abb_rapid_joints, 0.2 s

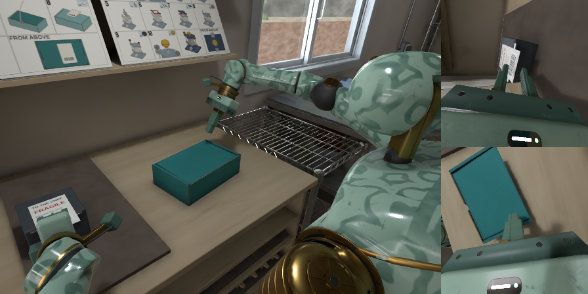R joints 122 13 -108 43 -70 91 -87, 692 -74 132, 5 49 -87, 100 -9 0, 0. L joints 125 102 -112 127 59 -34 -40, 544 427 99, 90 -13 -41, -41 0 -91, 26. Torso joints 195. Base. Camera 37 471 521, 65 -59 -47, -65 -75 5
T_ROB_R: MoveAbsJ [122.0,13.0,-108.4,42.5,-70.1,91.4,-87.3], vmax, fine, tool0;
T_ROB_R: g_MoveTo 0.0;
T_ROB_L: MoveAbsJ [125.1,101.8,-112.4,126.7,59.4,-34.1,-40.1], vmax, fine, tool0;
T_ROB_L: g_MoveTo 26.1;
Set_torso [194.8];
Set_base [0.0,0.0,0.0];

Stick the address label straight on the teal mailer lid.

T_ROB_R: MoveAbsJ [122.0,13.0,-108.4,42.6,-70.1,91.3,-87.3], vmax, fine, tool0;
T_ROB_R: g_MoveTo 0.3;
T_ROB_L: MoveAbsJ [124.7,98.7,-113.5,124.1,57.0,-32.5,-37.9], vmax, fine, tool0;
Set_base [-0.1,0.0,0.0];
